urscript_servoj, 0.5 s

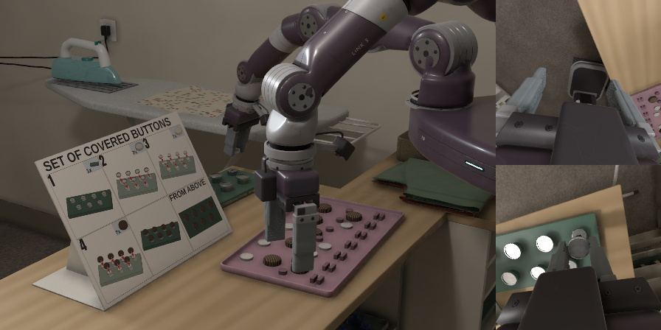R joints 67 81 0 49 4 35 -12, 309 -749 873, 14 -24 -96, -85 -53 1, 33. L joints 0 37 16 77 0 50 0, 535 190 1040, 0 0 -100, 0 -100 0, 94. Torso joints 797. Base. Camera 910 1104 1503, -31 -89 -33, -95 33 0
servoj([1.1673, 1.4170, -0.0031, 0.8468, 0.0674, 0.6038, -0.2077]) # right
rq_move(165) # right
servoj([0.0073, 0.6544, 0.2806, 1.3418, 0.0012, 0.8644, -0.0083]) # left
rq_move(0) # left
set_torso([0.797])
set_base([0.000, 0.000, 0.0000])

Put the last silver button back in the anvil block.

servoj([1.1674, 1.5274, -0.0354, 0.7297, 0.0736, 0.6336, -0.2070]) # right
rq_move(187) # right
servoj([0.0072, 0.6555, 0.2802, 1.3408, 0.0009, 0.8654, -0.0078]) # left
set_base([0.000, 0.000, 0.0003])
